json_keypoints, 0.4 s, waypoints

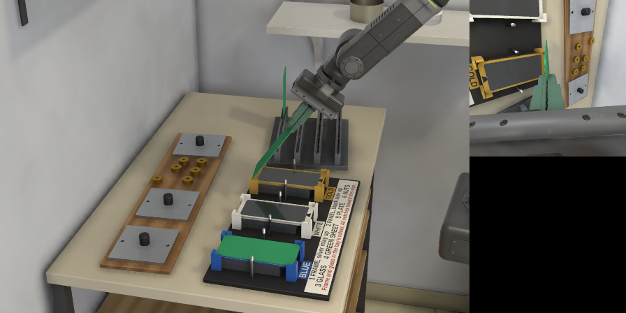R 524 30 192, 56 12 -82, 80 18 57, 1. Base. Camera 17 1526 948, 35 -81 -47, -92 -39 -2
{"arm": {"points": [457.0, 16.6, 290.4, 515.9, 28.6, 186.1, 532.5, 32.3, 197.9]}, "base": [0.0, 0.0, 0.000]}

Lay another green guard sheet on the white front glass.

{"arm": {"points": [407.4, 76.9, 252.3, 484.5, 101.5, 163.1, 497.6, 105.3, 177.7]}, "base": [-0.1, 0.3, 0.000]}
